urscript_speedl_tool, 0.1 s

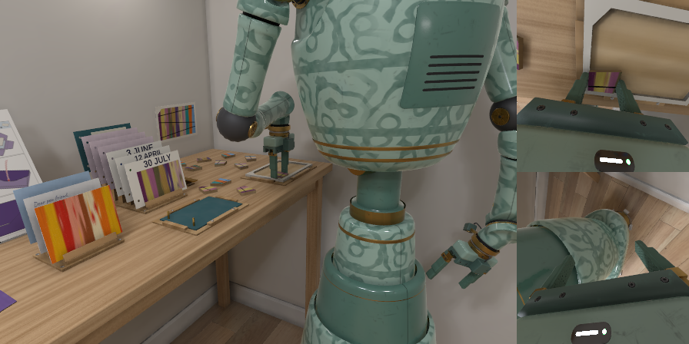R 518 571 848, -43 87 25, 90 39 17, 110. L 61 313 1069, -1 100 0, 60 0 80, 50. Base. Camera 1139, -1 28 96, 100 2 0

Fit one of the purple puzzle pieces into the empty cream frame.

speedl(in_tool([0.000, 0.000, 0.000, 0.00, 0.00, 0.00]), a=5) # right
rq_move(0) # right
speedl(in_tool([-0.007, 0.001, 0.001, 0.00, 0.00, 0.00]), a=5) # left
rq_move(115) # left
set_base([0.000, 0.000, 0.00])
